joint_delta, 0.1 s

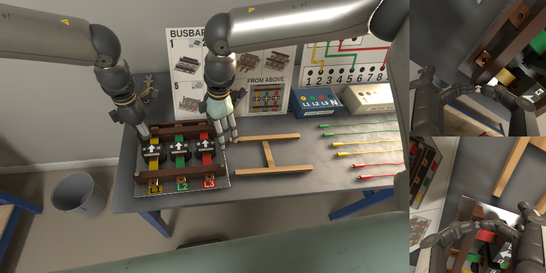R joints 103 25 -112 102 -72 9 -35, 511 -107 65, 0 0 -100, -93 -36 0, 7, tips 0 -14 129, 23 78 144, 0 11 130, -23 79 145. L joints 115 22 -130 103 -56 17 -159, 523 133 62, -1 0 -100, -84 -54 1, 7, tips 0 14 128, 23 -82 144, 0 -11 130, -23 -84 143. Torso joints 728. Base. Head -9 56. Camera 126 -11 592, 55 -9 -83, -16 -99 0

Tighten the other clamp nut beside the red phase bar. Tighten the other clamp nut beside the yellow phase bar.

R499502500501502499497493t500507496i500499500m500487493r500499500 L500500501500499500503493t500493496i500502501m500511493r500499499 B500500500 E501500
